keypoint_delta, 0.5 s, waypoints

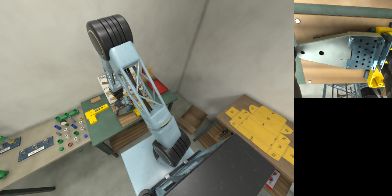R -212 829 532, 8 100 0, 83 -7 55, 152, tips 0 -94 175, 30 87 178, 0 86 178, -30 86 178. Base. Camera 876, 0 77 63, 100 0 0

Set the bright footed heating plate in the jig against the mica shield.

R499502499499499496497501500t500499500i500501500m500500501r500501500 B500500500
